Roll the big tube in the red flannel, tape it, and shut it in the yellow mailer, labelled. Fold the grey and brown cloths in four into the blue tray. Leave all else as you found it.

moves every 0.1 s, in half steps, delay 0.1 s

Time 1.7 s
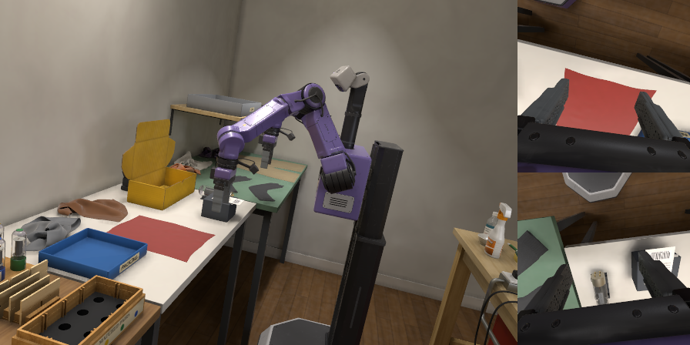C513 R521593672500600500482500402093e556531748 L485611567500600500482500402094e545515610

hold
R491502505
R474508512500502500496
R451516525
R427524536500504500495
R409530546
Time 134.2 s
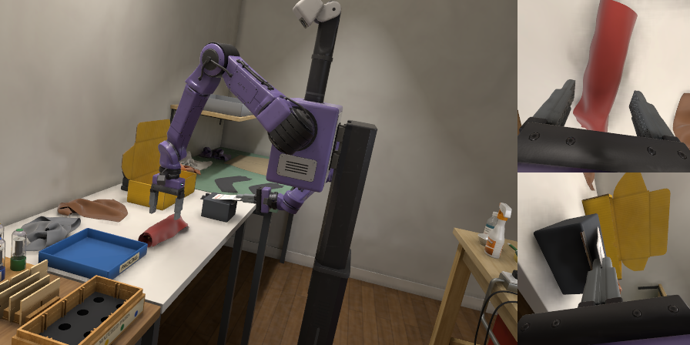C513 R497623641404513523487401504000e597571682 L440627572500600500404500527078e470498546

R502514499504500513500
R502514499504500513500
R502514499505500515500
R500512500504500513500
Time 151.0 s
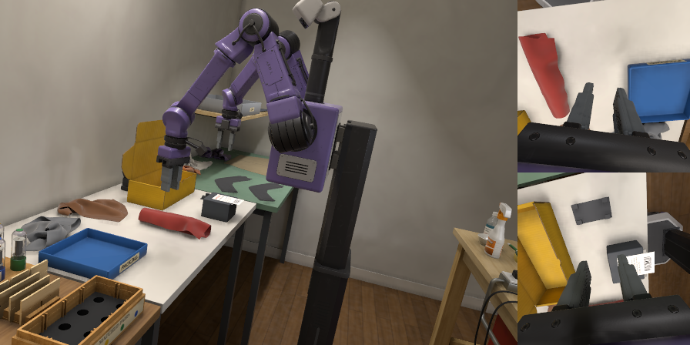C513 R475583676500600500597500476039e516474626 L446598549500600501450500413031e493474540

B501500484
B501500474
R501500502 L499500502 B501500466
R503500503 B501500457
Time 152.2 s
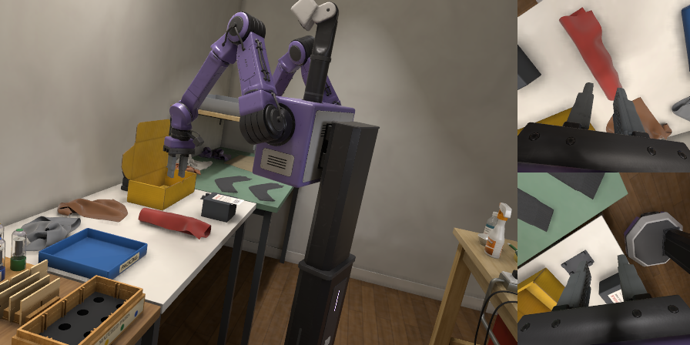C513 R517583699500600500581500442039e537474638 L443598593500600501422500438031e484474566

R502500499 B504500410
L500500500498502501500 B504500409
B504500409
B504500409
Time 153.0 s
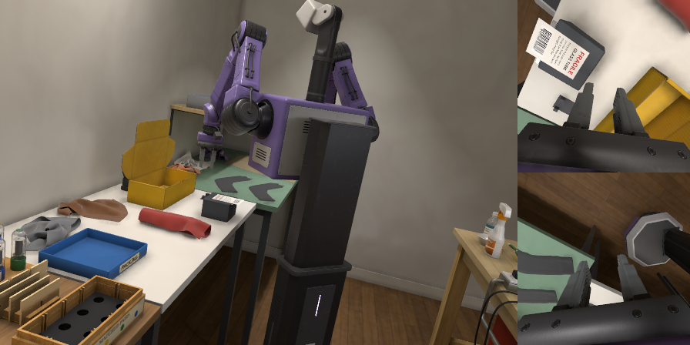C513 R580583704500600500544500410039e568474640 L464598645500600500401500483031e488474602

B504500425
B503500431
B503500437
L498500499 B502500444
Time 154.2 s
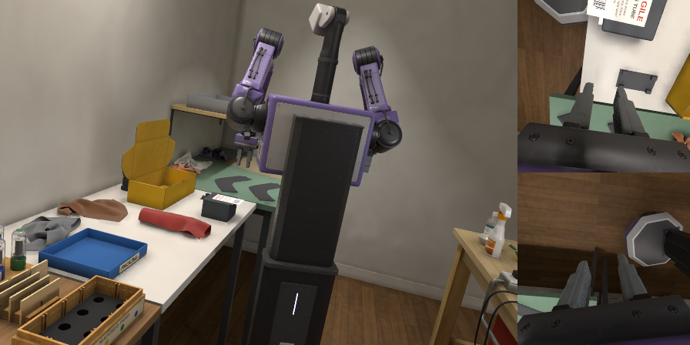C513 R628583685500600500505500400039e592474631 L498598676500600500403500523031e503474628

B541500500
B553500499
B560500500
B560500500
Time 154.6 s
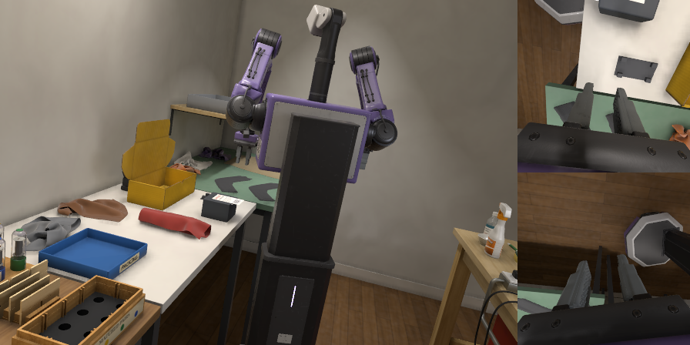C513 R626582698500600501507501400039e591474645 L496597689500600501403500522031e502474641

B555500500
B544500500
B528500500
B512500501
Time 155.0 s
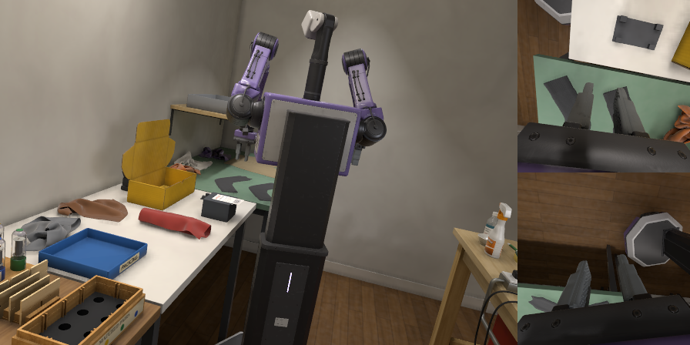C513 R624583723500600500507500400039e589474669 L495598714500600500403500522031e500474666

L500496492 B502500506
R501496489 B500500514
B500500524
B501500532
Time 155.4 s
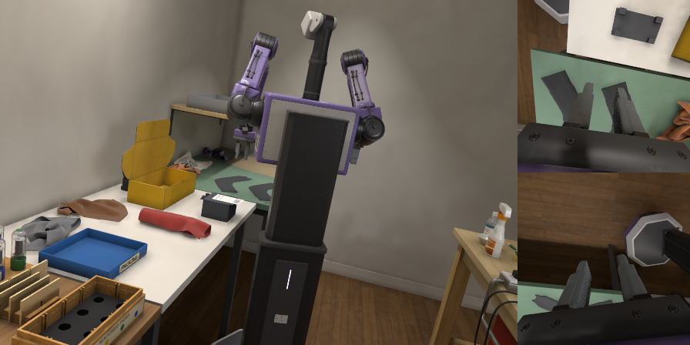C513 R623583725500600500508500400039e589474671 L494597713500600500402500521031e499474666

R496502507 B501500541
L497502503500498500500 B502500548
B502500556
R499498496 L498498494 B503500562
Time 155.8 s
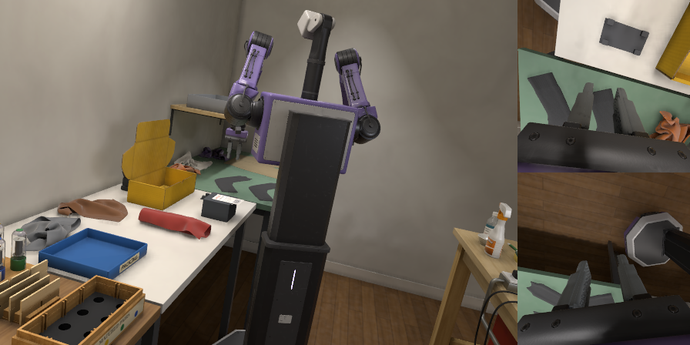C513 R611583733500600500518500402039e583474675 L483598708500600500401500511031e494474661

B503500568
B503500573
B503500579
R498500501 B503500583
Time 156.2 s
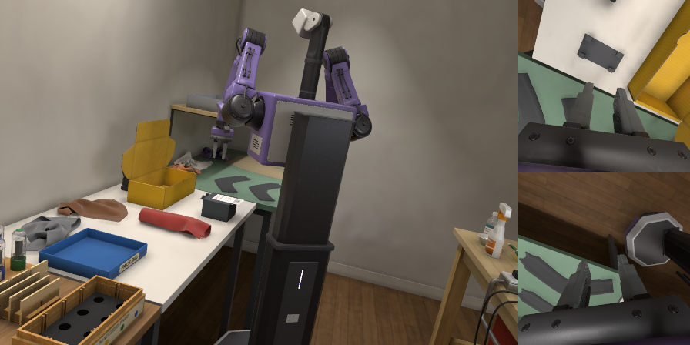C513 R589583743500600500536500407039e571474681 L467598695500600500400500492031e487474651

B503500587
B504500589
L499500498 B504500590
B504500591
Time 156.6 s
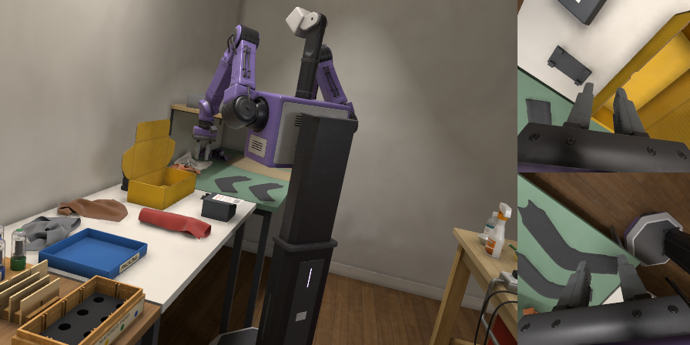C513 R553583751500600500559500420039e550474686 L449598672500600500406500466031e479474633

R500500500 B503500591
B504500590
B504500588
B504500585
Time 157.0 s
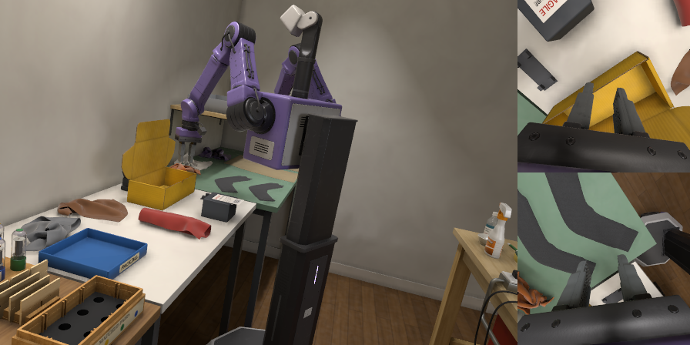C513 R523583749500600500575500434039e537474686 L439598650500600500416500446031e477474620

B503500581
B503500576
B503500571
B503500566
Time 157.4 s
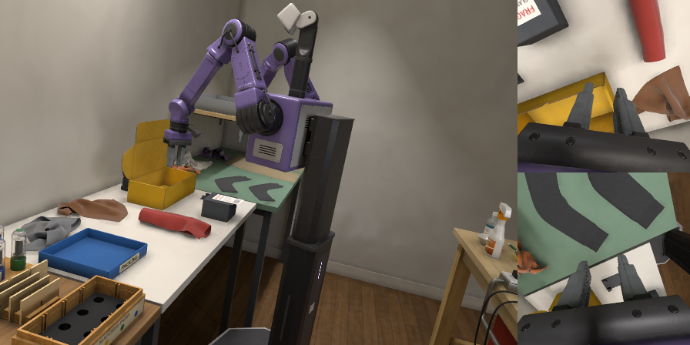C513 R493583741500600500588500453039e521474683 L433598626500600500430500428031e477474605

B502500559
B502500552
R502500501 L501498502 B502500543
B502500535
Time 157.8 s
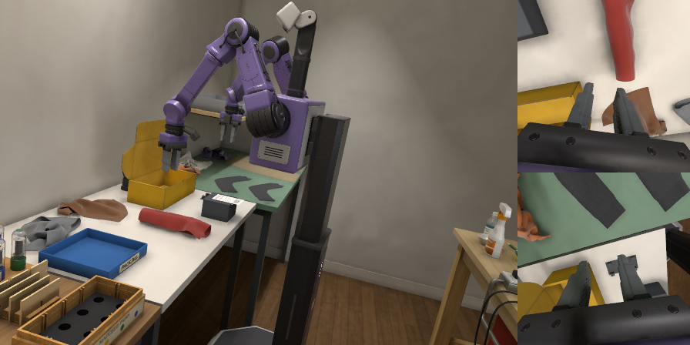C513 R473583731500600500595500469039e510474678 L433598607500600500443500418031e480474594

B501500527
L501500502 B500500518
R502500501 L501500502 B500500509
L501500502
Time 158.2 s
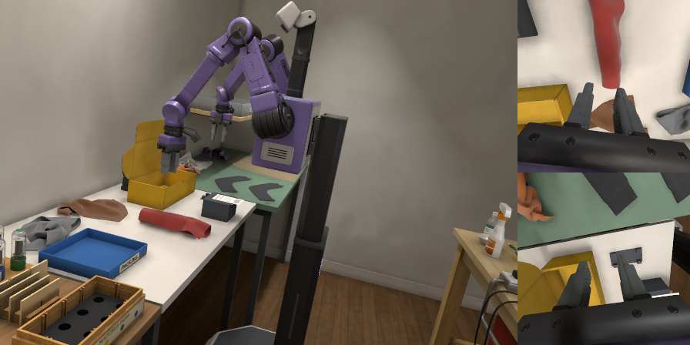C513 R464583725500600500597500477039e505474675 L434598598500600500450500413031e482474589

hold
R501500502
hold
hold
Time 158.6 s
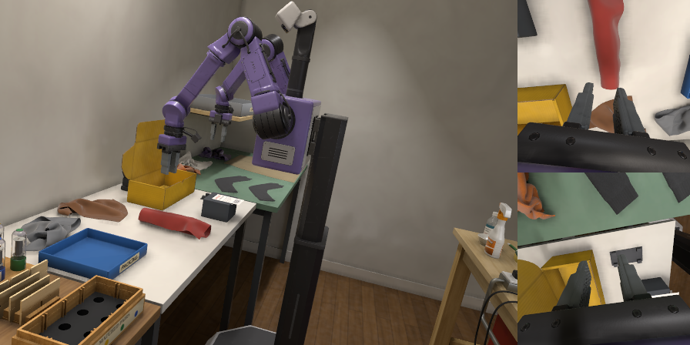C513 R463583725500600500597500477039e505474675 L435598598500600500451500413031e482474589

hold
R500506500e500506500 L500506500e500506500
R500522500e500522500 L500520500e500520500
R500542500e498540501 L500540500e498540501
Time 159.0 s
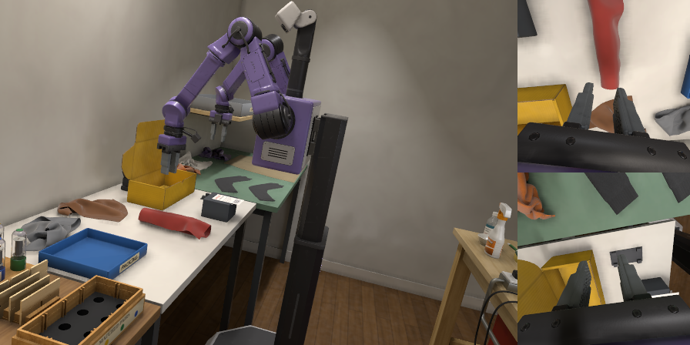C513 R464583725500600500597500477039e505475675 L434598598500600500451500413031e482475589

R500558500e496554501 L500558500e496554501
R500566500e495560504 L500568500e492562502
R500566500e497560503 L500568500e492562502
R500556500e502558499 L500558500e500558500
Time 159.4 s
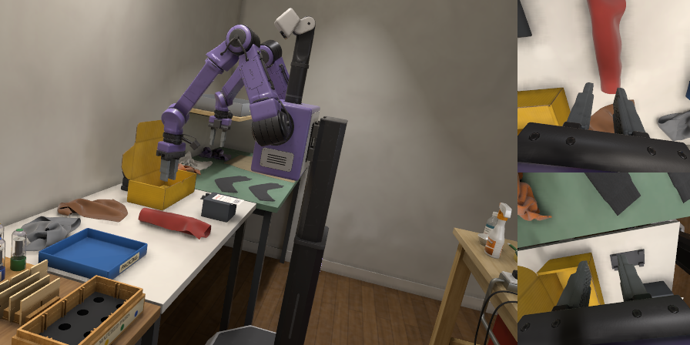C513 R464590725500600500597500477039e504481676 L434605598500600500451500413031e482481589

R500538500e507546496 L500538500e510544497
hold
hold
hold
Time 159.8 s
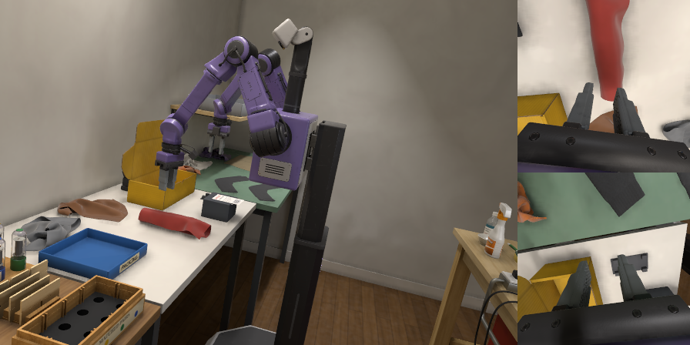C513 R463598725500600500597500477039e505489675 L434613598500600500451500413031e482489589

hold
hold
hold
R498502499501498502500
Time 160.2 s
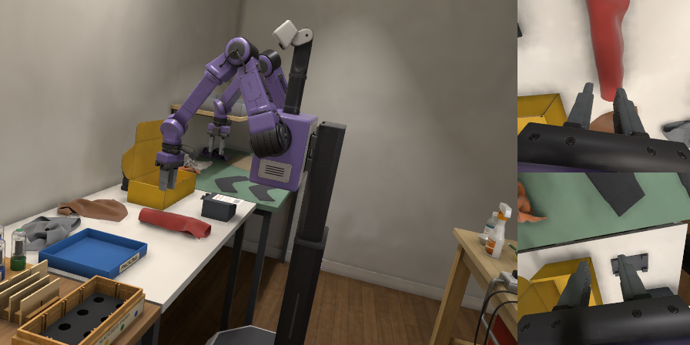C513 R464598725500600500597500477039e505489675 L434613598500600500451500413031e482489589

R493506498499494504500
R484510496499488511500
R474516495499482517500
R464520492500476523500
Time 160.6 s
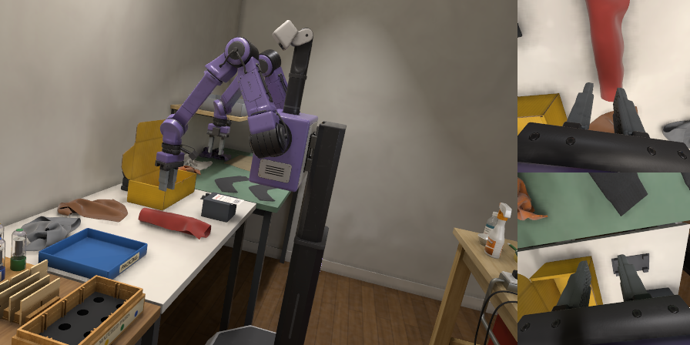C513 R463598725498600500598502479039e505489676 L434613598500600500451500413031e482489589

R453520489502470529500
R444520485506466534500
R437516483509464539500e521488565
R432512483515462544500e525490572
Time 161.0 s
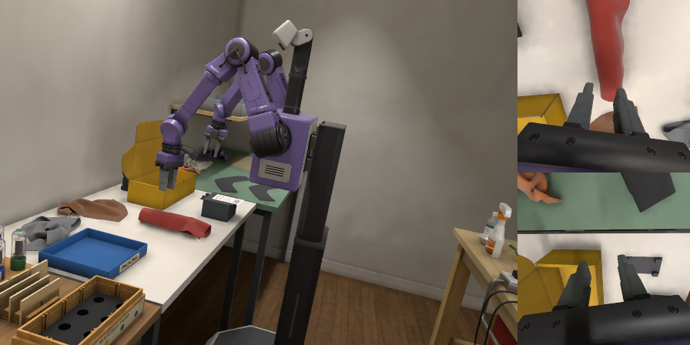C513 R456602723485599499599515493039e507487683 L434613598500600500451500413031e482489589

R428504484519462544500e532492580
R429496486526464545500e537494591
R432486489531468543500e542500600
R441476490537472541500e548504605
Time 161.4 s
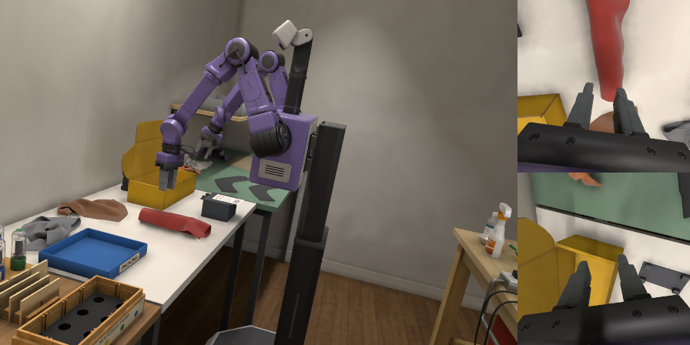C513 R446603721463593502592536515039e511486694 L434613598500600500451500413031e482489589

R446464495540478536500e551512608
R458456500540494530500e551520608
R471452509531518520500e545528603
R484456511512544511500e536534594
